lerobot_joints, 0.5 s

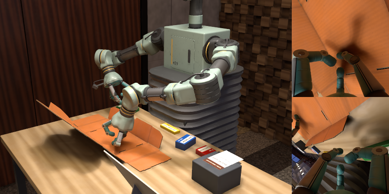R joints 42 55 -42 131 -118 95 4, 353 -153 82, -3 57 -82, -87 -42 -27, 10, tips 0 0 147, 17 9 108, -16 10 109. L joints 83 34 -100 101 93 -65 87, 534 74 13, 21 -33 -92, -98 -2 -22, 12, tips 0 -3 143, 16 -10 108, -17 -10 109. Torso joints 297. Base. Camera 1166 1147 657, -56 -76 -34, -80 60 -1
{"right_j1.pos": 42.2, "right_j2.pos": 55.4, "right_j3.pos": -42.3, "right_j4.pos": 131.1, "right_j5.pos": -117.7, "right_j6.pos": 95.3, "right_j7.pos": 4.2, "right_grip.pos": 7, "right_thumb_x.pos": 0.0, "right_thumb_y.pos": 0.2, "right_thumb_z.pos": 146.8, "right_index_x.pos": 16.6, "right_index_y.pos": 9.2, "right_index_z.pos": 107.9, "right_middle_x.pos": -16.4, "right_middle_y.pos": 10.0, "right_middle_z.pos": 108.6, "left_j1.pos": 82.5, "left_j2.pos": 33.8, "left_j3.pos": -99.6, "left_j4.pos": 101.1, "left_j5.pos": 93.3, "left_j6.pos": -64.5, "left_j7.pos": 87.4, "left_grip.pos": 8, "left_thumb_x.pos": 0.0, "left_thumb_y.pos": -3.2, "left_thumb_z.pos": 143.3, "left_index_x.pos": 16.4, "left_index_y.pos": -9.6, "left_index_z.pos": 108.2, "left_middle_x.pos": -16.9, "left_middle_y.pos": -9.7, "left_middle_z.pos": 108.7, "t1.pos": 296.8, "forward.pos": 0.0, "left.pos": 0.0, "turn_left.pos": 0.0}

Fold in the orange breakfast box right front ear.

{"right_j1.pos": 24.5, "right_j2.pos": 58.7, "right_j3.pos": -30.5, "right_j4.pos": 125.2, "right_j5.pos": -113.3, "right_j6.pos": 85.5, "right_j7.pos": 36.4, "right_grip.pos": 7, "right_thumb_x.pos": 0.0, "right_thumb_y.pos": 0.3, "right_thumb_z.pos": 146.8, "right_index_x.pos": 16.7, "right_index_y.pos": 9.3, "right_index_z.pos": 107.9, "right_middle_x.pos": -16.4, "right_middle_y.pos": 9.2, "right_middle_z.pos": 109.1, "left_j1.pos": 81.3, "left_j2.pos": 33.4, "left_j3.pos": -100.2, "left_j4.pos": 100.1, "left_j5.pos": 93.8, "left_j6.pos": -64.3, "left_j7.pos": 86.6, "left_grip.pos": 23, "left_thumb_x.pos": 0.0, "left_thumb_y.pos": 34.7, "left_thumb_z.pos": 156.7, "left_index_x.pos": 16.3, "left_index_y.pos": -9.5, "left_index_z.pos": 108.0, "left_middle_x.pos": -16.8, "left_middle_y.pos": -9.6, "left_middle_z.pos": 108.6, "t1.pos": 296.3, "forward.pos": -0.2, "left.pos": 0.0, "turn_left.pos": 0.0}
